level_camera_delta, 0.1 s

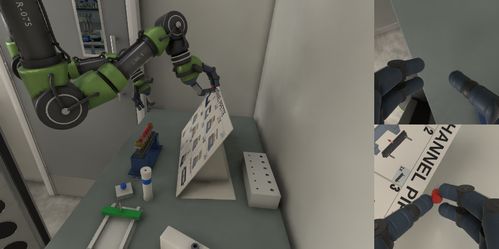R 93 224 695, 71 57 41, 31 -78 55, 5, tips 0 -12 145, 12 11 146, -12 9 146. L -196 414 929, 1 99 16, 85 8 -52, 26, tips 0 22 145, 12 -21 147, -12 -21 147. Base. Camera 533, 1 47 88, 100 -2 0

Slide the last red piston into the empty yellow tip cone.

R461509501459464484497t500501499i500497499m500500500 L500500500500500500499t500500500i500500500m500499500 B500500500
